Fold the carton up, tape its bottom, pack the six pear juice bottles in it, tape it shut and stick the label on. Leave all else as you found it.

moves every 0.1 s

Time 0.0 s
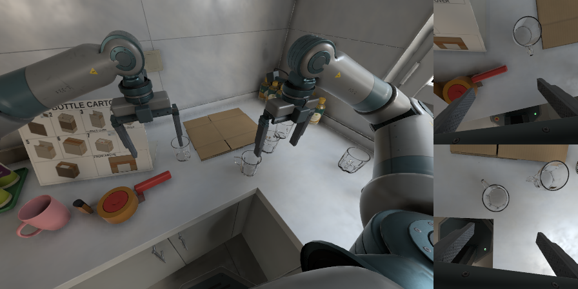C544 R548589335500600500594500535128e624559331 L454587333500600500594500535128e382542296 E479543

R499499499 L499499499
R499497499 L500498499
R499493499e499495501 L500493499e501495501
R500486498e499488500 L500486498e500488500
R500478498e500480500 L499478498e500480500
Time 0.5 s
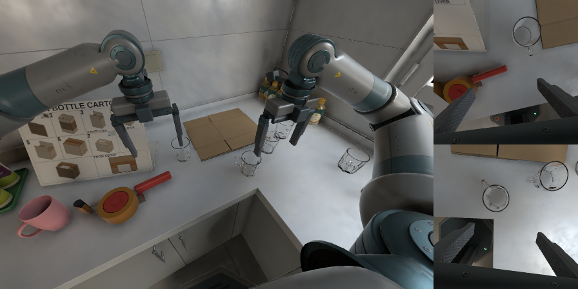C544 R548589335500600500594500535128e623559331 L454587333500600500594500535128e382542296 E479543

R500471498e499474501 L499471498e500474500
R499466498e497472502 L499467498e501471500
R499467499e498471502 L500467499e501471501
R499467499e498471502 L500467499e501470501
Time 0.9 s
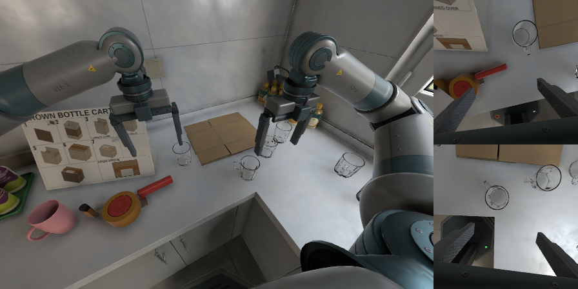C544 R548587335500600500594500535128e623558332 L454585333500600500594500535128e382541296 E479543

R500468499e499471501 L500468499e501470501
R500468499e499471501 L499469499e500471500
R499470498e499473501 L499470498e500473500
R499472498e499473501 L499472498e500474500
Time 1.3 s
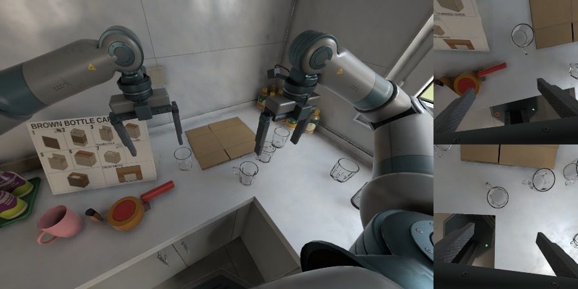C544 R548587336500600500594500535128e623558332 L454585333500600500594500535128e382541296 E479543

R499475498e499476500 L499475499e500476500
R499474499e499475500 L499474499e500475501
R500471499e499473500 L500472499e500473501
R500468499e499471501 L500469498e500471501
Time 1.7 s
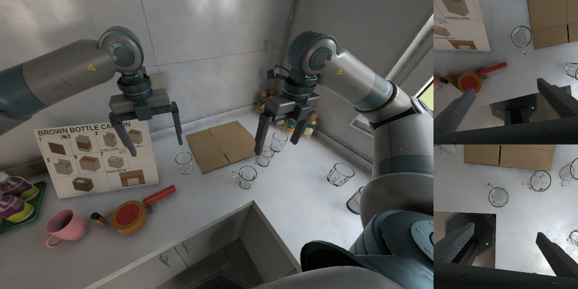C544 R548587335500600500594500535128e623558332 L454585333500600500594500535128e382541296 E479543

R500467498e499469501 L500467498e501469501
R499468498e499470501 L499468498e500471500
R499471498e499472501 L499471499e500473500
R499474498e499476501 L499474499e500476500
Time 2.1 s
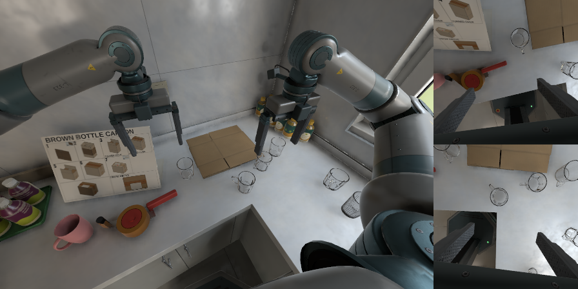C544 R548587335500600500594500535128e623558332 L454585333500600500594500535128e382541296 E479543

R499476499e499478501 L499476499e500478501
R499480499e501478499 L500480498e500480501
R499485499 L500486498e500486501
R500492498
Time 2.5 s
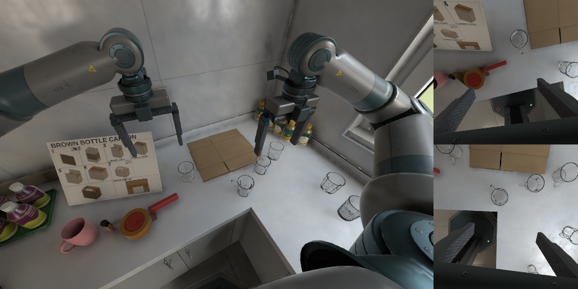C544 R548588335500600500594500535128e624559331 L454586333500600500594500535128e382542296 E479543

hold
hold
hold
E503500
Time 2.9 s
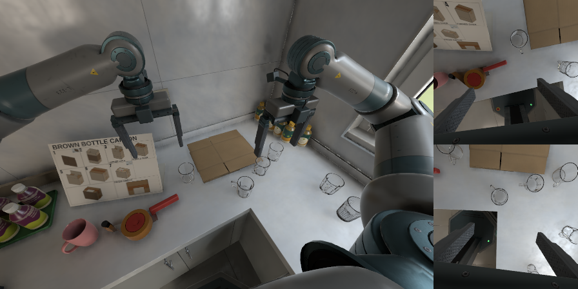C544 R548589335500600500594500535128e624559331 L454587333500600500594500535128e382542296 E479543

E518501
E546504
E581506
E613509
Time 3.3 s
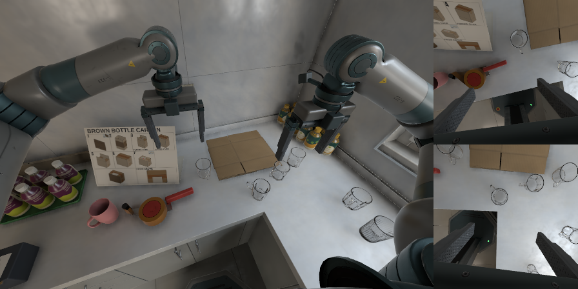C545 R570589323500600500599500515128e643558304 L477587340500600500599500515128e398542319 E491544

E636510
E647511
E645511
E629510
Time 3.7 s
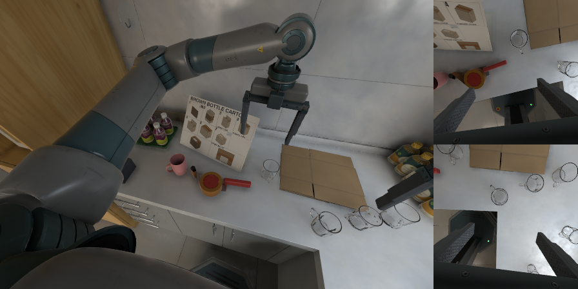C547 R613588267500600500590500457128e662557210 L546586333500600500590500457128e469541360 E525547

E601508
E564505
hold
hold
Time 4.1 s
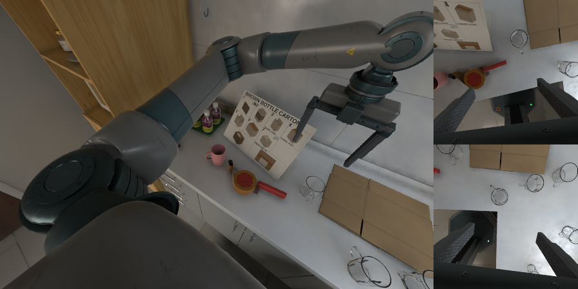C549 R619587235500600500575500433128e651557165 L574585316500600500574500433128e507540364 E541548

hold
hold
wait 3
B499501494
B497502483
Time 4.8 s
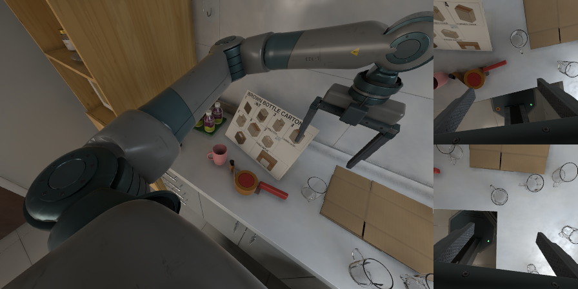C549 R619587234500600500574500433128e650557164 L575585316500600500574500433128e508540364 E542548

B494504468
B491505455
L498498498 B489507443
B487508434
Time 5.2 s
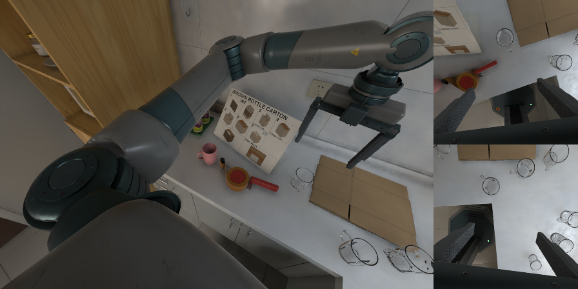C549 R619587233500600500574500433128e650557164 L575585316500600500574500433128e508540363 E542548

B486509427
B486509424
B486510423
B486509426
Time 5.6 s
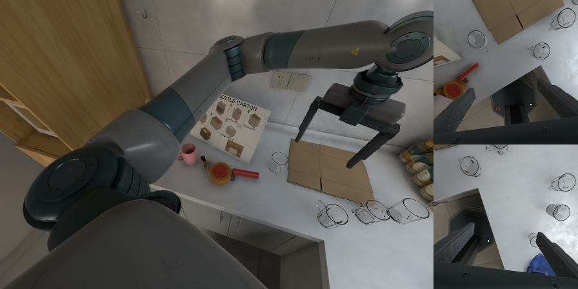C549 R619587234500600500574500433128e650557164 L575585316500600500574500433128e508540364 E542548

B487508432
B489507441
B491506451
B493504464
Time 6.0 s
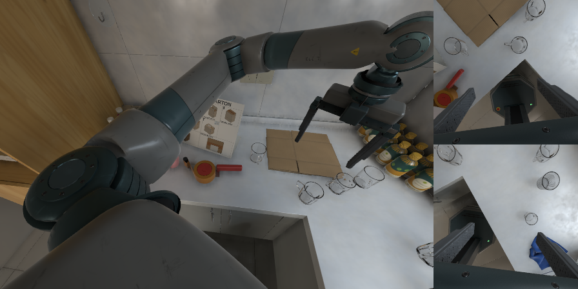C548 R620587234500600500574500433128e650557165 L575585316500600500574500433128e509540364 E542548

B496502478
hold
hold
hold
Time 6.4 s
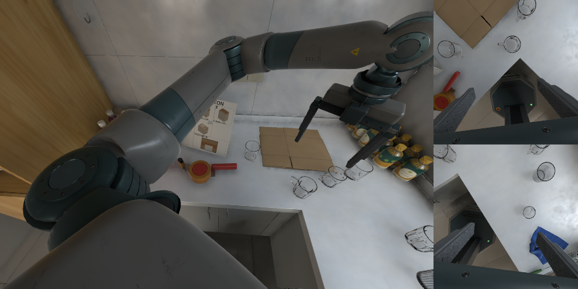C549 R620587234500600500574500433128e650557165 L575585316500600500574500433128e508540364 E542548

hold
hold
hold
E488500
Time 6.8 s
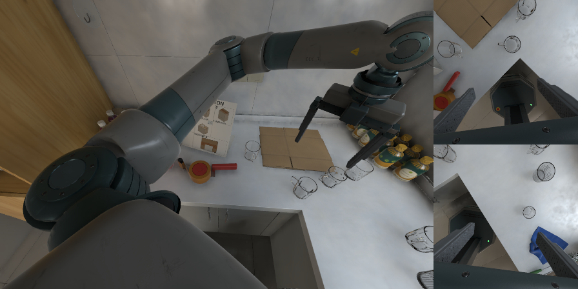C549 R620587234500600500574500433128e650557164 L575585316500600500574500433128e508540364 E542548

E462501
E427502
E394504
E370505
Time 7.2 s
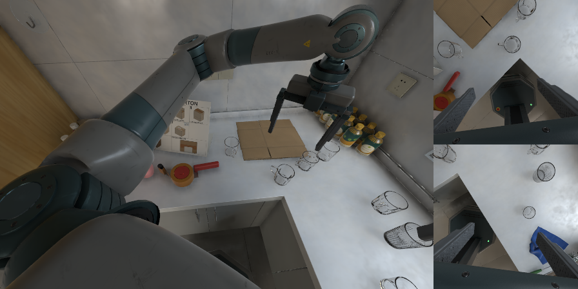C549 R615587262500600500588500452128e661557201 L552585331500600500588500452128e476540362 E528548

E359505
E364505
E383504
E415503
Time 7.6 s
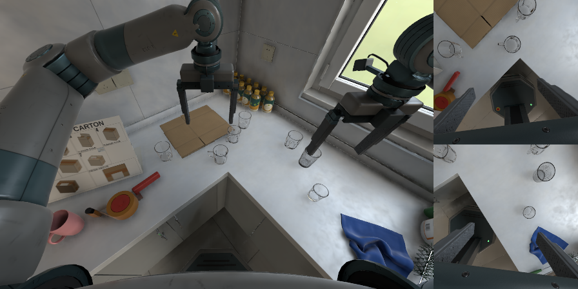C550 R578586318500600500600500507128e649556292 L487584343500600500600500507128e407540328 E496550

hold
hold
hold
hold
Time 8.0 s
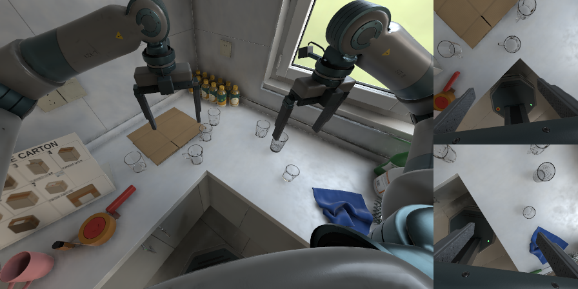C551 R561586330500600500597500523128e636556316 L468584339500600500597500523128e391539312 E486550

hold
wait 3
R497500498
R495501497499500502500
R491502495497500503500
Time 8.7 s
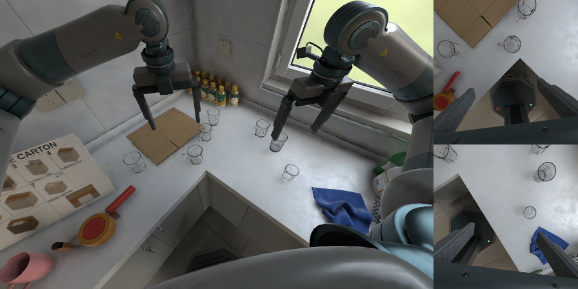C551 R560587330499600499597501524128e636556317 L468584339500600500597500523128e391539311 E486550

R487503493495501505500
R482504491494501507500
R477505489492502510500e500506499
R472505486490502512500e501504498
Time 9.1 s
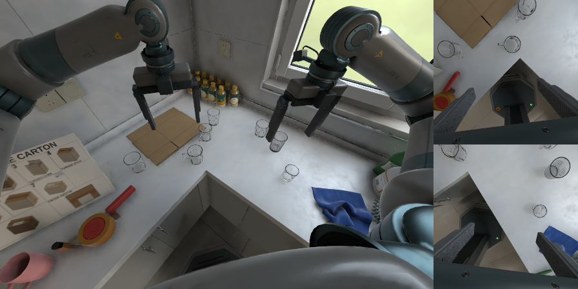C551 R555588328491599492597510522128e635558317 L468584339500600500597500523128e391539311 E486550

R468505484488503513500
R463503483487504515500
R459502482485505517500e498510500
R455499482483507519500e499511499
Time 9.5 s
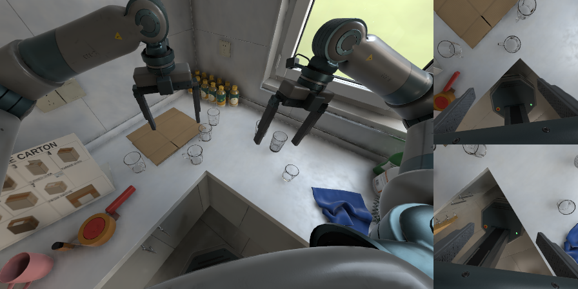C551 R544590323475595479595528515128e635560317 L468584339500600500597500523128e391540311 E486550

R452496482481508520500e501511498
R450491484479510521500e501513498
R448487486478512522500e501514497
R446482490476515523500e500515497
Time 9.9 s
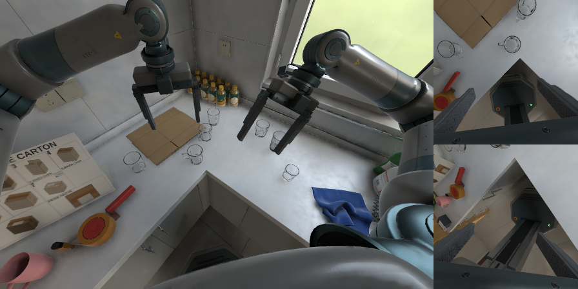C551 R529587318453581464587549497128e635563316 L468584339500600500597500523128e391539311 E486550

R445478496475517524500e502516495
R446474504473520524500e501517495
R447471513472522524500e501517495
R450470523470525524500e501518494
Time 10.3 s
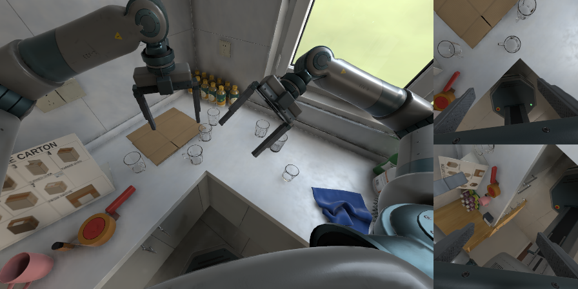C551 R513580320428554457569564465128e635568315 L468584339500600500597500523128e391540311 E486550

R454471535469527523500e501518494
R459473547467530522500e502519493
R466476559466532521500e501519493
R471480570465534520500e500520494
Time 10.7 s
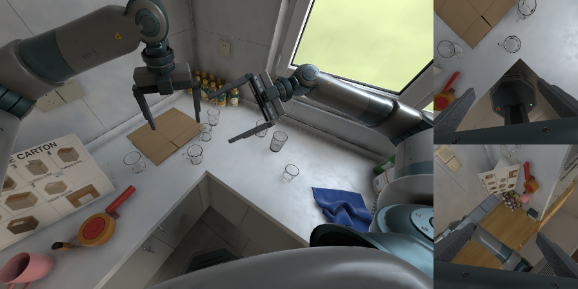C551 R500572334407522469537557427128e636573314 L468584339500600500597500523128e391540311 E486550

R476482578465535520500e496520497
R477482583464534520500e490521503
R477480586462532521500e483521510
R474478586460530521500e473521519
